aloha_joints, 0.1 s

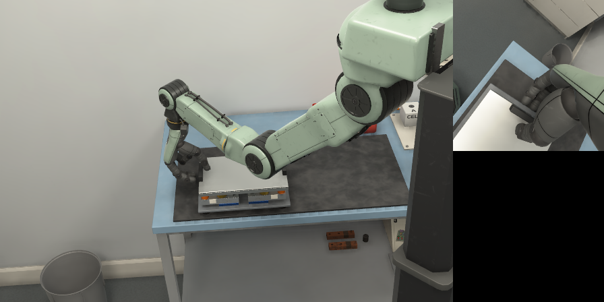R joints 0 40 65 -1 -104 -45, 673 -13 103, -41 -44 -80, 58 56 -60, 36, tips 19 28 149, 31 84 150, 8 84 150, -13 48 79. Torso joints 683. Base. Camera -502 911 1222, 61 -54 -58, -70 -71 -8
[-0.008, 0.693, 1.141, -0.015, -1.811, -0.780, 0.32, 0.019, 0.028, 0.149, 0.031, 0.084, 0.150, 0.008, 0.084, 0.150, -0.013, 0.048, 0.079, 0.683, 0.000, 0.000, 0.000]

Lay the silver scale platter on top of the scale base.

[0.034, 0.642, 1.317, 0.089, -1.845, -0.788, 0.32, 0.019, 0.028, 0.149, 0.031, 0.084, 0.150, 0.008, 0.084, 0.150, -0.013, 0.049, 0.079, 0.683, 0.000, 0.000, 0.000]
